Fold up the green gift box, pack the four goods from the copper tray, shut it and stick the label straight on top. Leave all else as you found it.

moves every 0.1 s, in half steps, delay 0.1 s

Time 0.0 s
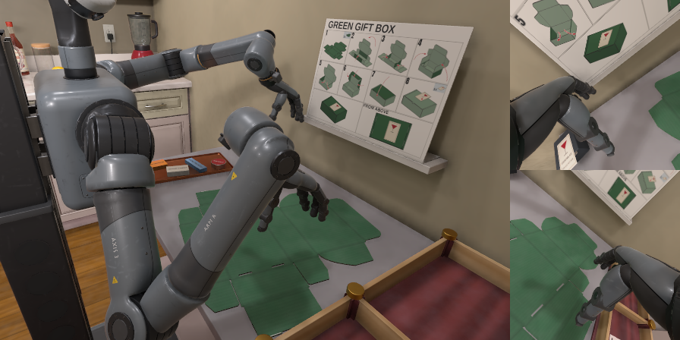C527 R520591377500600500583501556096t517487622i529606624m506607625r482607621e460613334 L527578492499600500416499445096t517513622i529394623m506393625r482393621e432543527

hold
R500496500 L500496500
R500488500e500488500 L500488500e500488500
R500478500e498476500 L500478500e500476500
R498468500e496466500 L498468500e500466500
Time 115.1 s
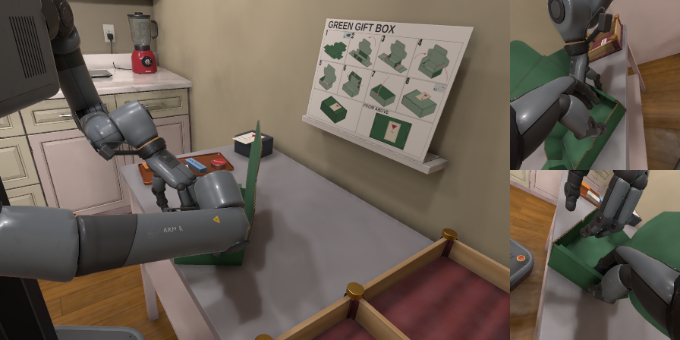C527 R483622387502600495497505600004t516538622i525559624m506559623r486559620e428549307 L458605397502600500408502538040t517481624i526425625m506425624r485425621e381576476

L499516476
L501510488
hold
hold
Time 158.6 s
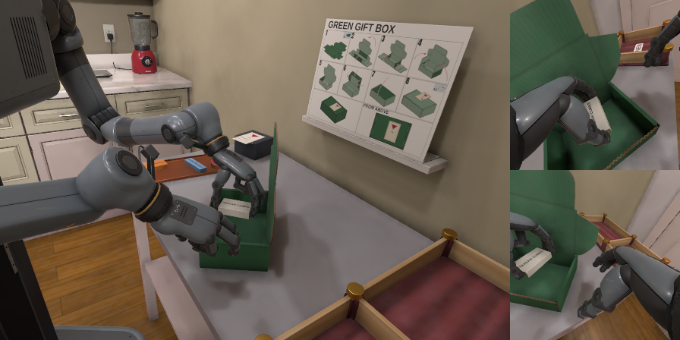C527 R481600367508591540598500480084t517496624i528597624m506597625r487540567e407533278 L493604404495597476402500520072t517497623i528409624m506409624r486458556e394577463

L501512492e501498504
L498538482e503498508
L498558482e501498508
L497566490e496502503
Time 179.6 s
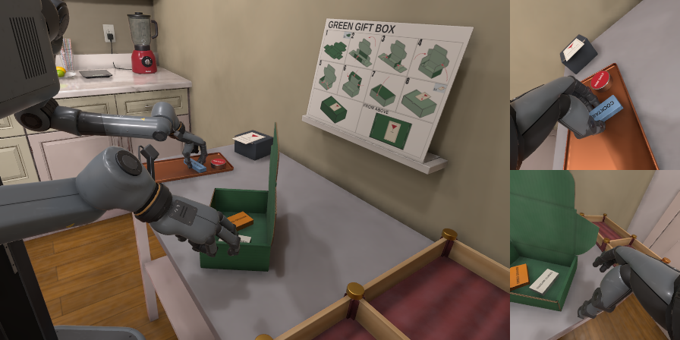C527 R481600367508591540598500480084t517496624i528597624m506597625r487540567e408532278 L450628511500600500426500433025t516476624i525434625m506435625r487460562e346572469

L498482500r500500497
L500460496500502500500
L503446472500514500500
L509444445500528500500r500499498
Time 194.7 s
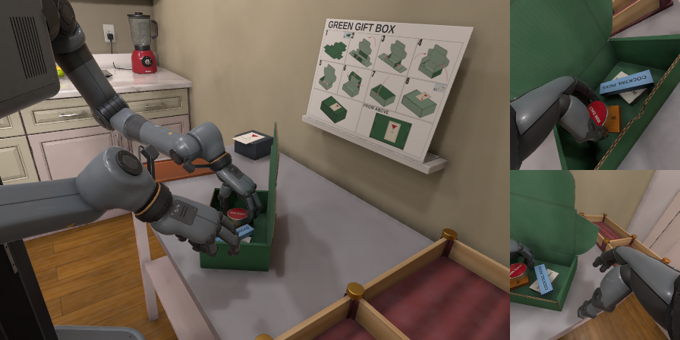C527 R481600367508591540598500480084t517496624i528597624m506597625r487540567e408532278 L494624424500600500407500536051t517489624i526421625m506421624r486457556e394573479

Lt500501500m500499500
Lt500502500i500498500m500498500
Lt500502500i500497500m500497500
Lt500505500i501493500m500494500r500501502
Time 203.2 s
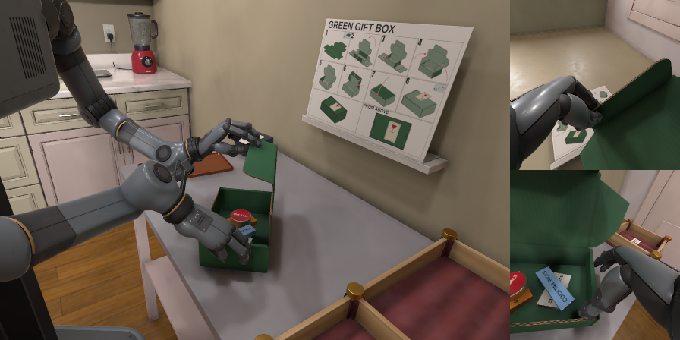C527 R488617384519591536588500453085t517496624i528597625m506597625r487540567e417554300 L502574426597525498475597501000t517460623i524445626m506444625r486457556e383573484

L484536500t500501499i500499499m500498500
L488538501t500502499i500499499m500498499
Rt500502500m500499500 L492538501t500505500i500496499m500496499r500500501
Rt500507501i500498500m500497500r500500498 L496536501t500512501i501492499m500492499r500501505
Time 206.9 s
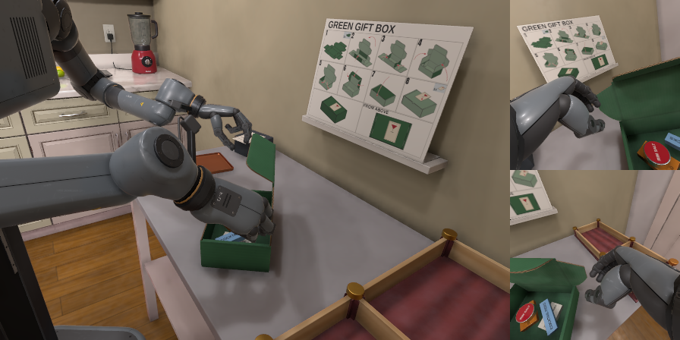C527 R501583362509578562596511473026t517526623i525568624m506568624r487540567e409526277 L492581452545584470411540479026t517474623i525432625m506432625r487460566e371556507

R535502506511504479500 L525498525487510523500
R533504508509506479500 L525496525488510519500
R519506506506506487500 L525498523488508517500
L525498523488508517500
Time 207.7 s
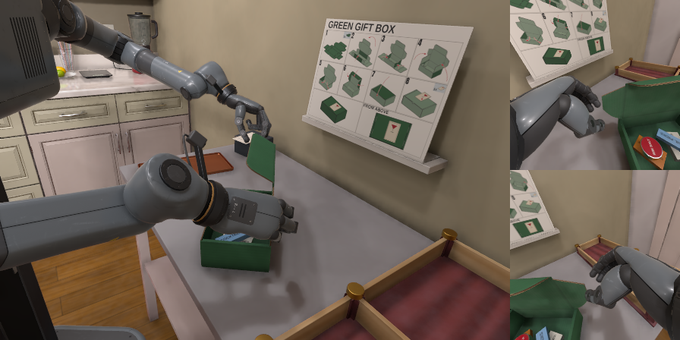C527 R510583364524570567595497469026t517526623i525568624m506568624r487540567e406539281 L503581462515585449401510488026t517474623i525432625m506432625r487460566e391528521

L521500511489502507500
L521500507489500505500e524484499
L520500504490498503500
L518502502488498501500
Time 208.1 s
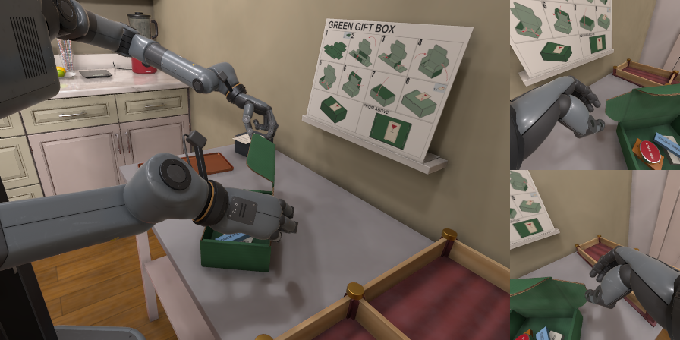C527 R510583364524570567595497469026t517526623i525568624m506568624r487540567e406539281 L507581463511581442401505489026t517474623i525432625m506432625r487460566e395525521

L518504498488498501500
L519502496490496499500
L517504494490494499500
L517504494490494499500
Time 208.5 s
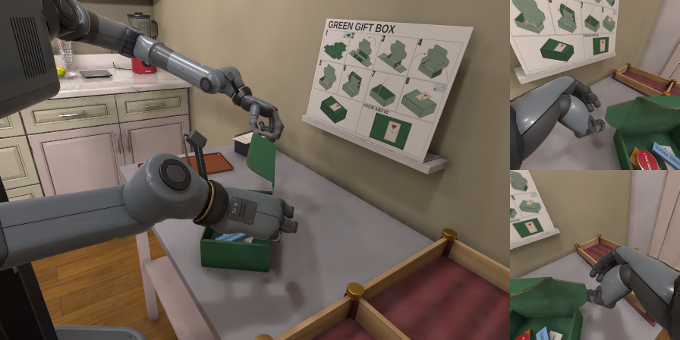C527 R510583364524570567595497469026t517526623i525568624m506568624r487540567e406539281 L512581463512575435401504486026t517474623i525432625m506432625r487460566e399527519

L517504492490494499500
L517502494490494499500
L510502497
hold
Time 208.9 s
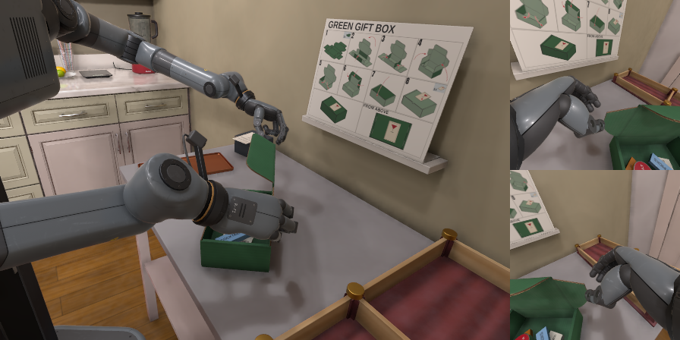C527 R510583364524570567595497469026t517526623i525568624m506568624r487540567e406539281 L515582461515570431402503482026t517474623i525432625m506432625r487460566e400531518

hold
hold
R501506510e505504505 L499506488
R501512522e510516513 L499512474500498498500
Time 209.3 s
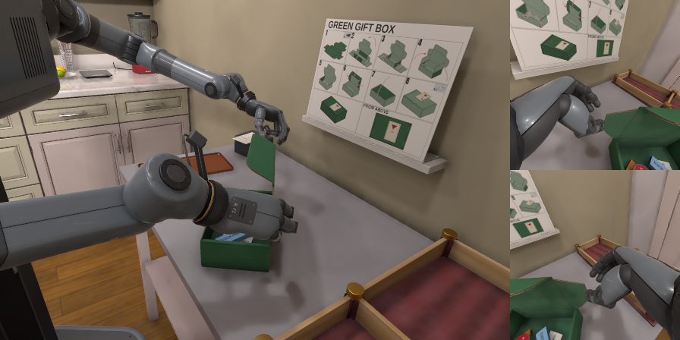C527 R510583364524570567595497469026t517526623i525568624m506568624r487540567e406539281 L516582461515570430402503482026t517474623i525432625m506432625r487460566e400531517

R503516529e510524517 L500516470
R503514529500502498500e508524519 L499516472
R503514527e508522519 L499514472
R501514524e508522519 L497514473
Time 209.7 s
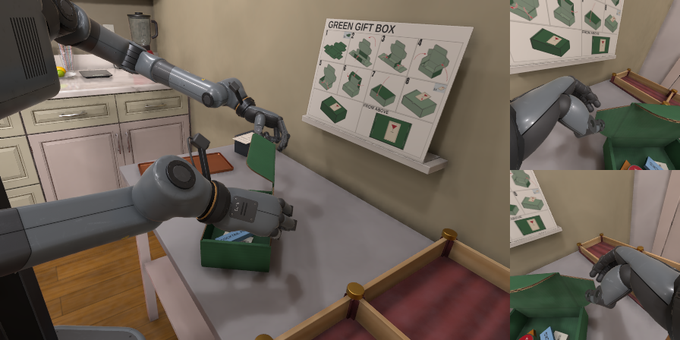C527 R510587370525570567595496469026t517526623i525568624m506568624r487540567e408543285 L516585454516570430402504481026t517474623i525432625m506432625r487460566e400537515

R500508516 L498510484
hold
hold
Rt500502500i500498500m500498500 Lt500497500i500505500m500503500
Rt500504500i500496500m500495500 Lt500495500i499507500m500505500
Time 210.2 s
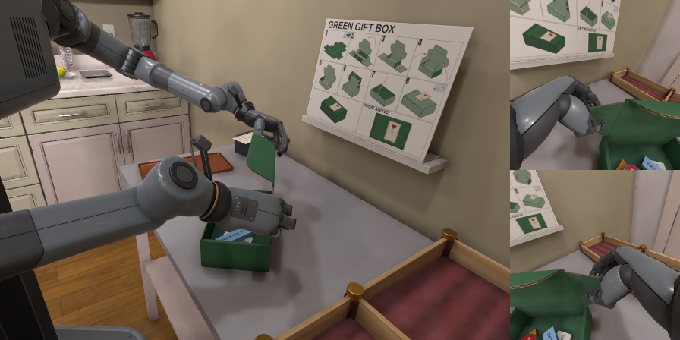C527 R510588373525570567595496469026t517526623i525568624m506568624r487540567e409546287 L516587451517570430402504481026t517474623i525432625m506432625r487460566e400541513

Li499507500m500505500
Rt500504500i500496500m500495500 Lt500496500i499507499m500506500
Rt500503500i500496500m500495500 Lt500496500i499507499m500506500
Rt500503500i500496500m500495500 Lt500496500i499506500m500506500
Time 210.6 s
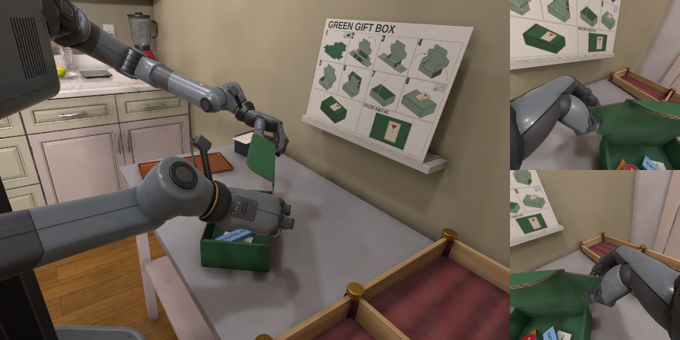C527 R510588373525570567595496469017t517530623i525564624m506563624r487540567e409546287 L516587452517570430402504481014t517469623i525440625m506437625r487460566e400541513

Rt500503500i500496500m500495500 Lt500496500i500505500m500506500
Rt500503500i500496500m500495500 Lt500496500i500505500m500506500
Rt500503500i500496500m500495500 Lt500496500m500506499
Rt500504500i500496500m500495500 Lm500501499
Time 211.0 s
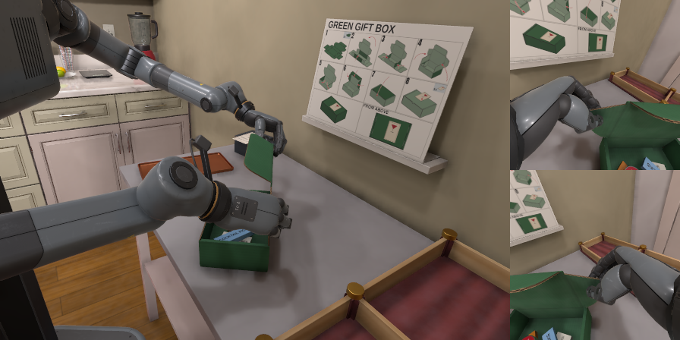C527 R510588373525570567595496469009t517533623i525559624m506557625r487540567e409546287 L516587452517570430402504481003t517465624i524447625m506444625r487460566e400541513

Rt500504500i500495500m500495500 Lt501491497i500504498m500505497r500500499
Rt500499500i500495500m500500499 Lt502481493i499509496m500509495r500500497
Rt500501500i500499500m500498499 Lt503475489i499512494m500513493
Rt501511497i500497498m500494497r500500499 Lr500500497
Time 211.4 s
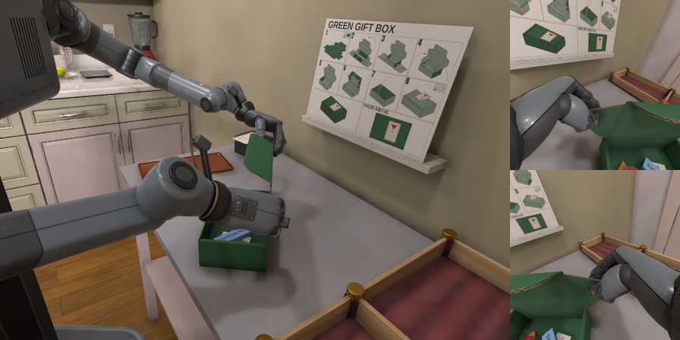C527 R510588373525569567595496469003t517535624i524553625m506554625r487540567e409546287 L516587451516570430402504481000t516462623i524449624m506446625r487460565e400541513

Rt502520493i499493496m500489495r500500497 Li499513494m500513493r500500497
R500500500t503525489i499490495m500486492 Lt504477490r500500497
Rr500500497 L498498500r500500497
R496500500500508500500t503523490m500486492r500500497 L494500499500492500500
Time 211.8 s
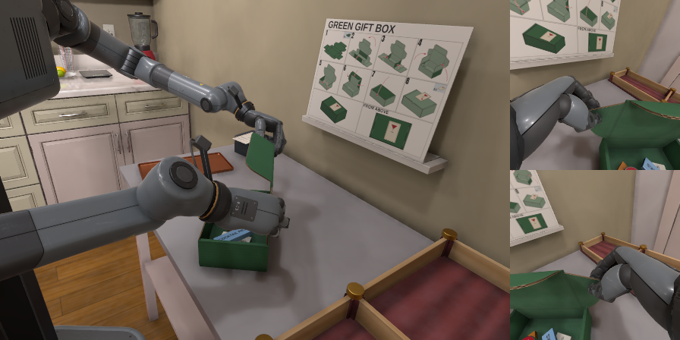C527 R510588373525569567595496469000t517538623i524552623m506553625r487540564e409546287 L516587451516570430402504481000t516461623i524449624m506446624r487460561e400541513

R490500501500518500500r500500497 L488500499500484500500r500499497
R481500504500526500500r500500497 L478502495498474500500
R477502507502534500500r500500497 L475502493498466500500
R476502511502538500500 L475502491498462500500r500499499
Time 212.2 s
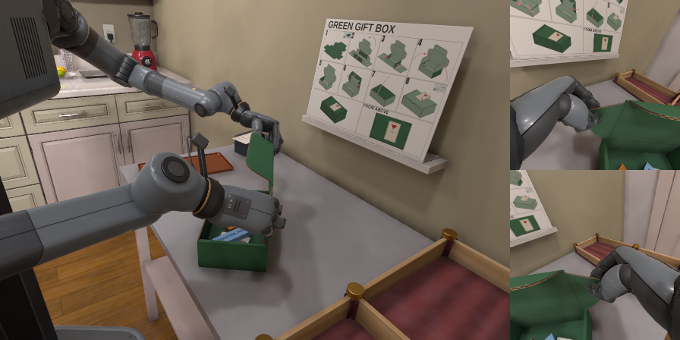C527 R509588373533570564591496458000t516538623i524552623m506553625r487540561e407551290 L514587451524570433405504470000t516461623i524449624m506446624r487459558e394550509

R478502515502538500500m500485492r500501498e489546543 L477502487498462500500
R480502518504538500500e494542548 L478504483498462500500
R481504520504538500500e497542554 L480504479498462500500t505477490r500499499
R483504524502536500500t504522491r500501499 L481504477496464500500
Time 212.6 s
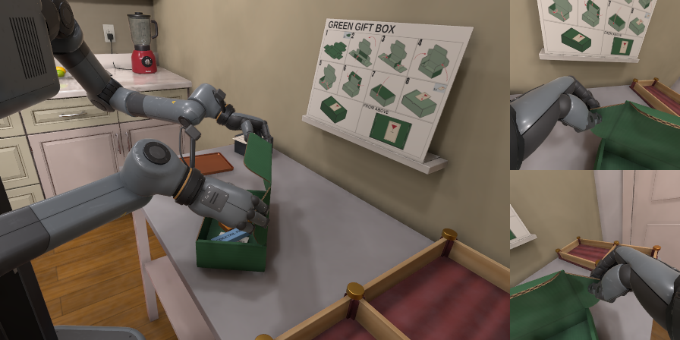C527 R504588375552568551572497431000t516539623i524552623m506553625r487541558e403564301 L508587450545569443420504441000t516461623i524449624m506446624r487458557e382569491

R485504524502534500500 L483504476496466500500
R489504523502532500500 L487504476498470500500
R491504521502526500500t503517493i499492497m500490495r500501499 L491504477498476500500t503482493i499510496m500509496
R489506521t501506498i500497499m500497499r500501500 L487506478t501494498i500504499m500503499
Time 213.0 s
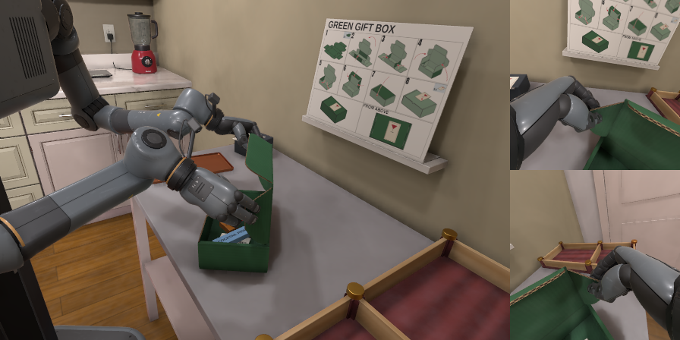C527 R501588378563568538555497416000t517538623i524552623m506552624r487542557e403569311 L505587448557568454435503424000t516461623i524448624m506447624r486457556e379575479

R485508520500496502500t499500500i500501500m500501500r500499500 L483508478500504502500t500501500i500499500m500499500
R485506524500486502500t499499500m500502500r500499501e499496490 L483506476500514502500t500501500m500499500e490494517
R487504527500482500500t499501499i500499499m500501500e502492484 L487504474500518500500i500501499m500500499e493490525
R491502527500476500500t499500499i500498499m500501500 L489504474500524500500i500502499m500499500
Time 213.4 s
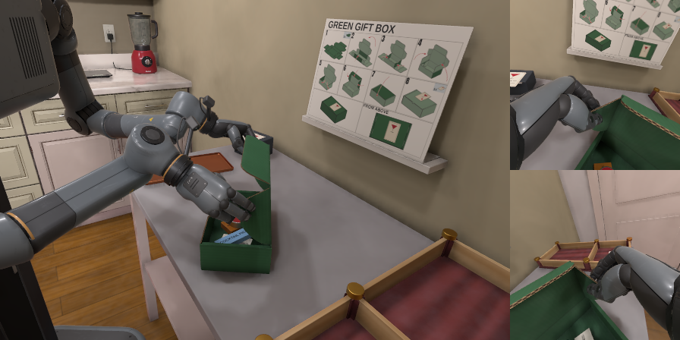C527 R498589382563568538553497416002t517536623i524556624m506553624r487542557e403571314 L502588444557568455436503423001t516463623i524445625m506445624r486457556e376576477

R491502527500472502500t499499499i500499499m500503500 L489502472500528500500t500502500i500500499m500497500
R493500527498470500500t499493500i500504499m500512500r500499503 L489500472502530500500t500508500i501491500m500490501r500501503
R494502530498470500500t499498499i500498498m500507500r500499504 L494500471502530500500t499503499i500498498m500496500r500501505
R499500528500470500500t500494500i500501498m500510501r500499506 L497500471500530500500t499507499i500496498m500493500r500501505
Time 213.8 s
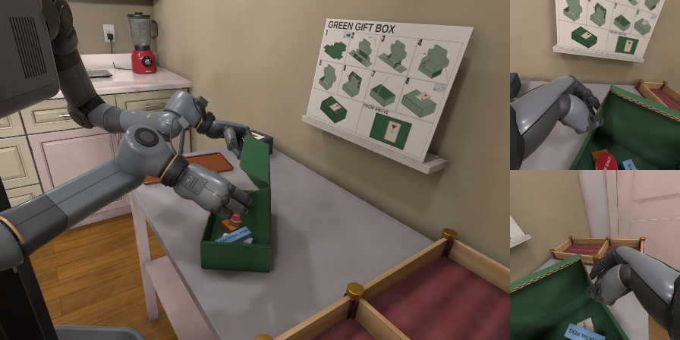C527 R496589386555568547567497426014t517531623i525565626m506557624r487541558e403568309 L499588440549569446424504435013t517468624i525436626m506442624r486458557e375573484

R503500523500474500500t500490500i501509498m500511500r500500505 L499500474500528500500t499512499i501494497m500491500r500501505
R504500517500478500500i501513499m500511500r500500504e514484482 L501502478500524500500t500515499i501491497m500488500r500501505
R501500510498480502500t500499500i501507500m500503500r500500503e515482480 L500500486502520500500t500503500i500497498m500496500r500501504
R491496489488486502500t500497500i501507501m500504500e507480475 L493496511514514502500t501502501i501495499m500495500
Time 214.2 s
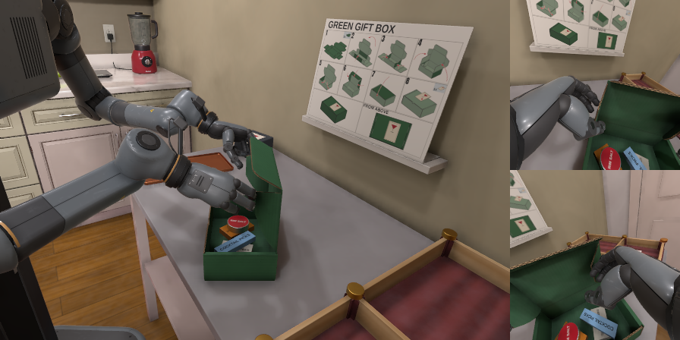C527 R496590392545569557580496440032t516522623i526571623m506570624r487540565e405565305 L499588434538569438413504451034t516480623i526427623m506431624r487459564e379569492

R480494463476492501500t500492500i501507501m500508500e500474466 L485494538524508499500t500505501i501491500m500491500r500500502
R476490447469494502500t500486500i501512501m500514500 L483488554529506497500t500512500i501487501m500485500r500500501
R477484439469494502500t500484500i501513501m500516500 L484484563528506499500t500515500i501487502m500484500
R482478433471492503500 L491476569528506499500t500510500m500489500e497444558
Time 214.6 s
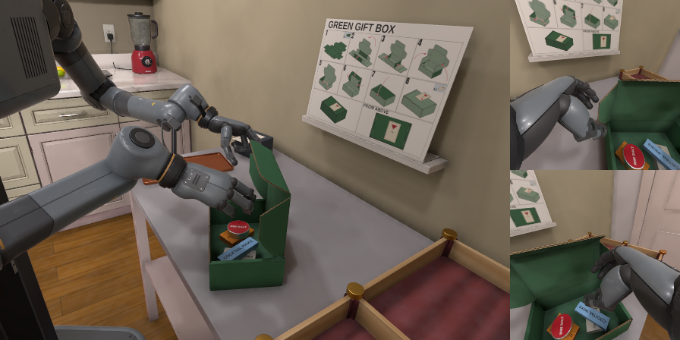C527 R492589385540578549585489448048t516515623i527581624m506579625r487540566e405560298 L496588441533578447409511460050t517486624i527418623m506421625r487460567e378562500

R488478434471492503500 L498476568529508497500
R505482458473492493500 L511482542528510489500t500502500
R520488484474490483500e515480492 L523486511523512481500
R529490497476488479500e520486498 L526490499521512476500
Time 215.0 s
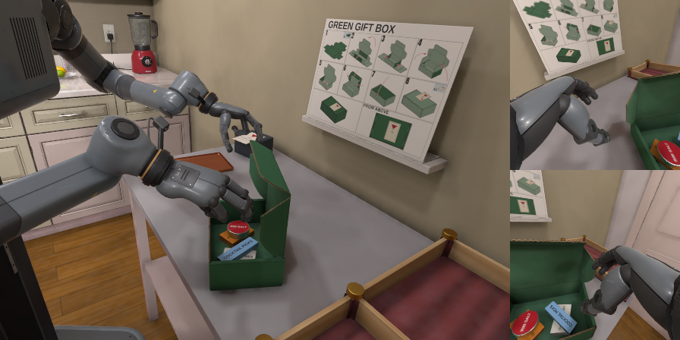C527 R491584372540586532587475459069t516504623i527590625m506590624r487540566e405551289 L496583455535586464408525470070t516496623i528410624m506410625r487460567e378553509

R530490500477488477500e518490500 L527492497521512474500
R526492501477488477500 L527492495521512474500
R524494501476486479500 L525492495521512474500
R524492503476486479500 L523494495519514474500
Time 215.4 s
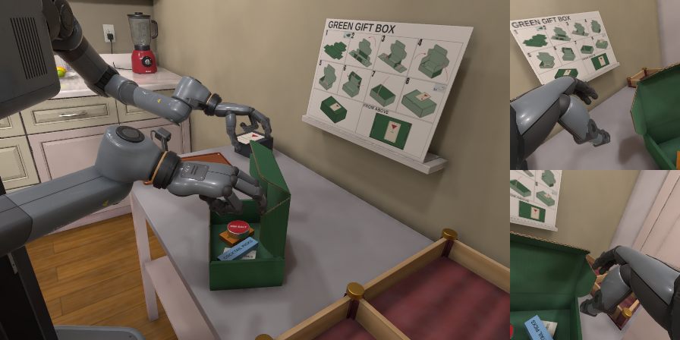C527 R497582371550584521585456471070t516504623i527590625m506590624r487540566e408550289 L502581455547584473412544483070t516497623i528410624m506410625r487460567e379556507

R522494501477488477500 L523494495519514476500
R524494501477488477500 L523496497521512476500
R524496503476488479500 L523496497521512474500
R522498501476488479500 L523498495519514474500
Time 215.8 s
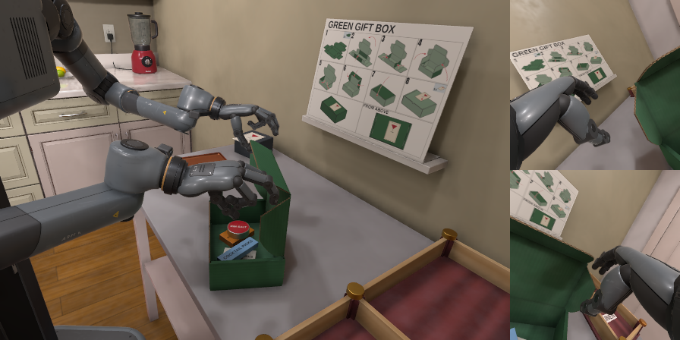C527 R503581371562577512578438490070t516504623i527590625m506590624r487540567e411548289 L508579454560578480421561500070t516497623i528410624m506410625r487460567e379561502

R520496500478488479500e514486498 L519498496519512478500
R512498499487492488500 L510500497512506487500
hold
L500498500
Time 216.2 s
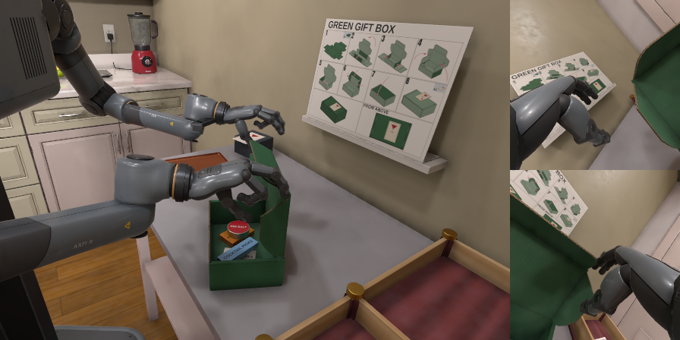C527 R507580371572570506569428506070t516504623i527590625m506590624r487540567e413546289 L512579453570570485432572515070t516497623i528410624m506410625r487460567e379567494

R498500502
R500500496 L498500498
R510498467500496500500 L495502479500490500500
R523498444500492500500 L489504458500480500500
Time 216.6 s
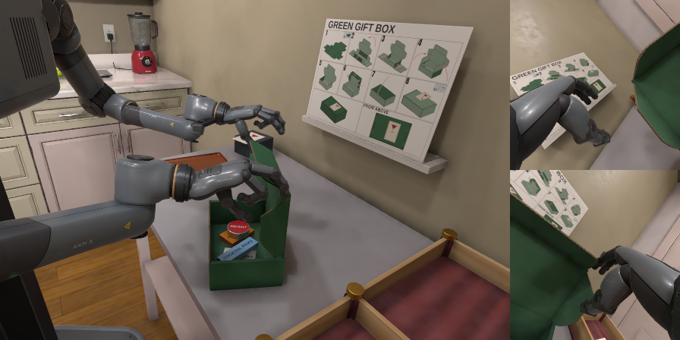C527 R507580371572570506569428506070t516504623i527590625m506590624r487540567e413546289 L512579453570570485432572515070t516497623i528410624m506410625r487460567e379567494

R533500458500482500500 L486500448500476500500e492534437
R540504489500474500500 L490500448500476502500e498530437
R536504519500478502500 L500502454500484502500e509524447
R526504537500486502500 L507502459500492500500e515516460
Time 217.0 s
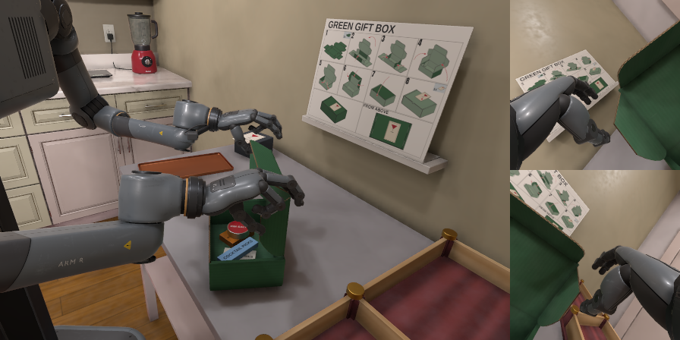C527 R515580364570570516568428516070t516504623i527590625m506590624r487540567e414540285 L510579442571570497430571502070t516497623i528410624m506410625r487460567e378576478

R509502541 L503502462
R495502538 L491504459
R488502529 L485502460
R489500523t501500501e509504509 L487502462t501500500
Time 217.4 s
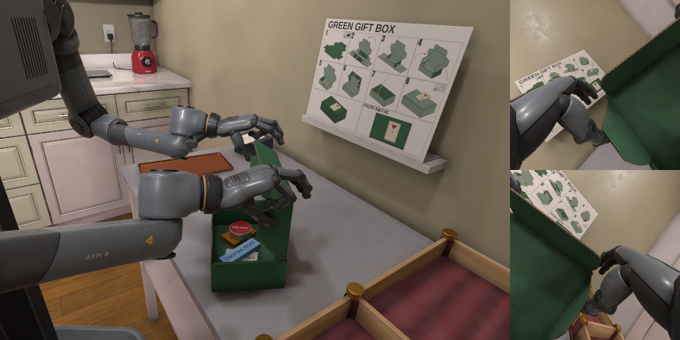C527 R517581372569570519568429519070t516504623i527590625m506590624r487540567e416542288 L510580435571570499430571500070t516497623i528410624m506410625r487460567e379577473

R493500523 L495502463
R497500522t501505500i500498500m500497500 L502502468t501496500i500504500m500503500
R496508514t501503500i500496500m500495500 L500508480t501494500i499506500m500505500
R493514505502498500500t501503500m500495500 L495514491m500505500
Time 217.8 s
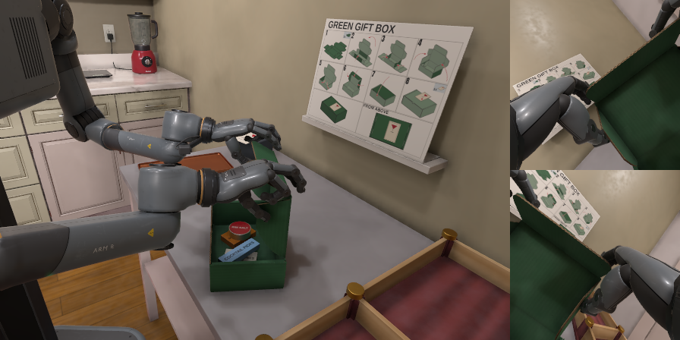C527 R515581377569570519567429519067t516505624i527589625m506588624r487540567e418544291 L508580426571570499430571500067t516495623i527412624m506412625r487460567e379579467

R480516498503496494500t501504500i500496500m500495500 L480516496501504494500t501495500i500505500m500505500
R468518494503492488500i500496500 L468518496499508488500i500502500m500501500e457498503
R465520494504490486500t501504500i500496500 L462522495500508486500t501494500i500504500m500501499r500500498e453496506
R465520494506492487500t501502500i500499500m500498500 L464522496500510486500t502490500i500506500m500502499r500500497e461494519
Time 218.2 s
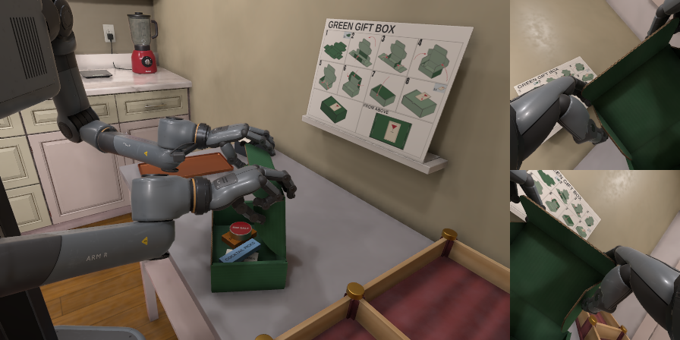C527 R511584377571567523564426520059t516509624i527585625m506583625r487540567e415545290 L505583425574567497433574503060t516491623i527414624m506416625r487460567e374579467

R467522494506492487500t501506500i500498500m500497500r500500498 L466524496498510486500
R472522497503490488500t501509500i500496500m500495500r500500497 L470524498498510488500t502490500i499508500m500505500r500500497
R484516498503494494500i500495500m500496499 L482516500499508492500t501494500r500500497
Rt501507499i499494499m500496499r500500497 Lt501498500
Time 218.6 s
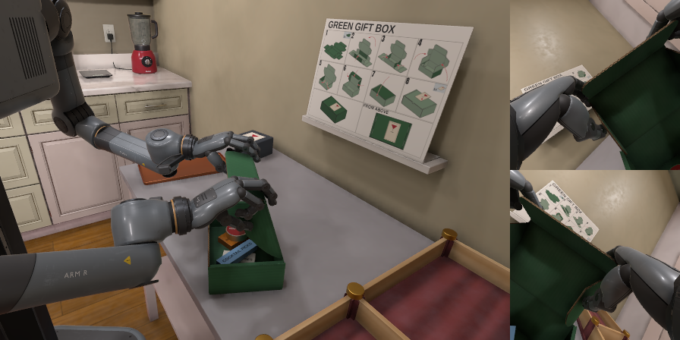C527 R503589376576558530554418522050t516514624i527583625m506579625r487540564e411546287 L497587424581558491442581507047t516482623i527417624m506420624r487460563e369575478

Rt501504500i500494500m500497500r500500497 Lt501501500i500504500r500500497
R502500500t501501500 Lt501502500m500499500r500499498
Rt501499500i500497500m500500501r500501498 Lt501502500i500502500r500499500
Ri500498500m500501500 Lt501503500m500498501r500500502
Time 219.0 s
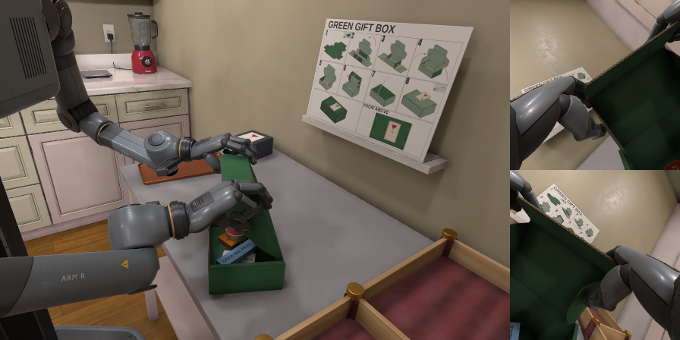C527 R503589376576558531554418521045t516516624i527580625m506576624r487540561e411546287 L496588424581558491443582507046t516483623i527419624m506421624r487459560e370575479

R496504500500498498500t501499500i500499500r500500501 L496506500i500501500r500500503
R484512496503494494500m500501500r500500502 L482512496499504494500r500500503
R475520493505492491500r500500501 L472518495497506490500r500500502
R475522493505492489500t500501500m500499500r500500499 L476520497498508488500r500501502
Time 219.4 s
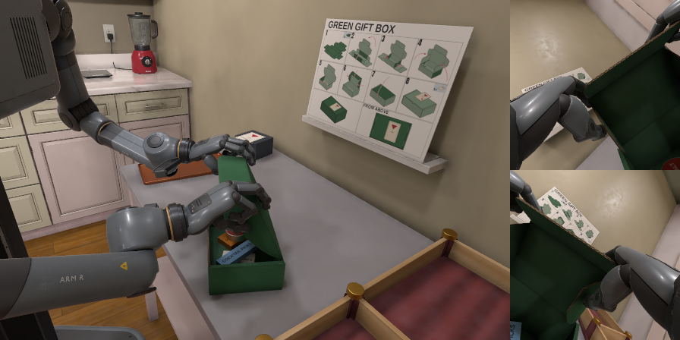C527 R501590375576556533552417522047t516515623i527580625m506577624r487541562e410545287 L495589424582556489444583507049t516485623i527419624m506420625r487459563e370574481

R480522496503492488500t500499500i500501500m500501500 L482522498498508488500i500501500m500501500r500501503
R484524496503492490500i500500499r500500499 L484524498497508490500i500501500
R487526494505492491500t502502500i500499500m500499500r500499506 L484524498497508490500t501498500i500504500m500504500r500500502
R485526492505492491500t502507500i500496500m500497500r500500505 L484524502497508490500t501497500i500502500m500502499
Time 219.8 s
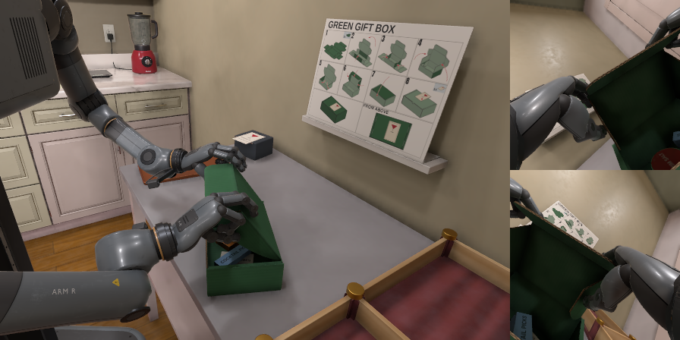C527 R496595374578548540542412522049t515514623i527582624m506577624r487541561e410546287 L489594423586548483453588509048t516485623i527420624m506420625r487460566e374569491

R487526490505494491500t502511499i500494500m500495499r500500501 L485526506498508488500t502493500i500503500m500503499r500499498
R490526487505494491500t501511499m500495499r500500497 L486526512498508488500t502490499i500504500m500503499r500500497
R492524485505494493500t501509499i499493500m500496499r500500497 L488522513499506492500
R497514492502496496500t500504500i500495500r500500497 L495512507t500504501i500501500m500500501r500500502
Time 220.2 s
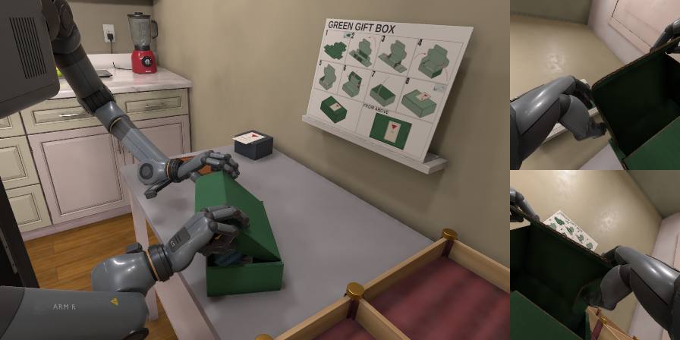C527 R494600372579541545535409520038t517522623i526579624m506573624r487540563e411548289 L486599424589540478461592510039t517479623i526423625m506424624r487459565e377567494

Rt500501500m500497500r500500497 Lt499507501r500500503
Rt500499500i500498500m500498500
Rt500498500m500499500r500501499
R500500500t500498500i500499500r500501501
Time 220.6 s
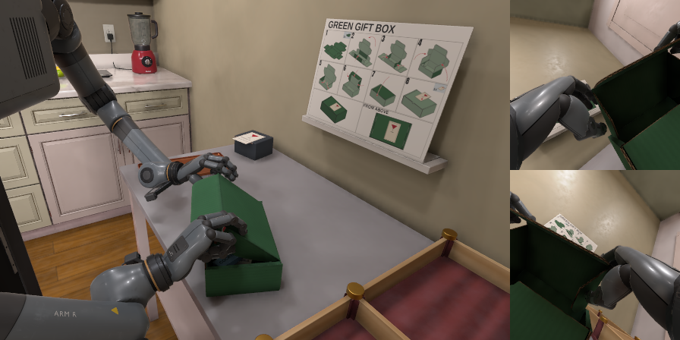C527 R493601371579539547533408520034t516524623i526576624m506572624r487540560e411548289 L486600425589539477463592510041t517482624i526424625m506424625r487460566e378566495

Rt501498500r500501502
Rr500500503
Rt501498500m500500501 L500500500
R502500500r500499503
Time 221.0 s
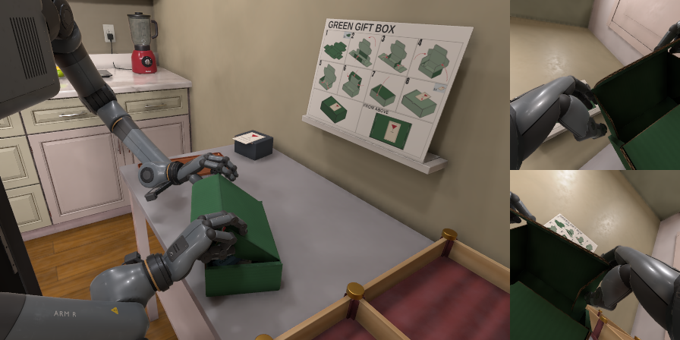C527 R493601371579539547533408520036t516521623i526577625m506572624r487541562e411548289 L486600425589539477462592510042t517483624i526424625m506424625r487460567e378566495

R502502500 L502502502
hold
Rt501500501r500500501
Ri500499500
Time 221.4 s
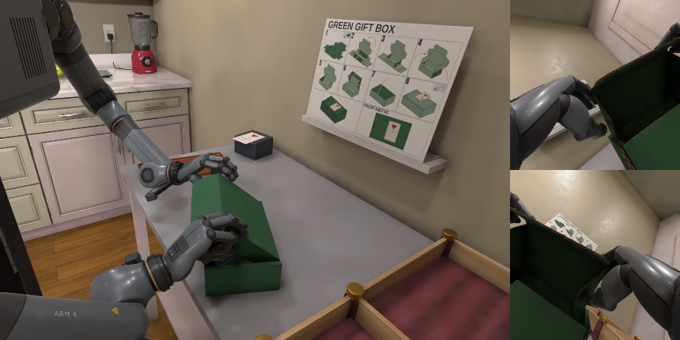C527 R493602371579539547533408520038t516520623i526577625m506572625r487540565e411548289 L486601425589539477462592510042t517483624i526424625m506424625r487460567e378566495

Rr500500501
hold
Ri500499500
hold
L500502500
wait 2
L497488510500496514500t500501500i500499500m500499500
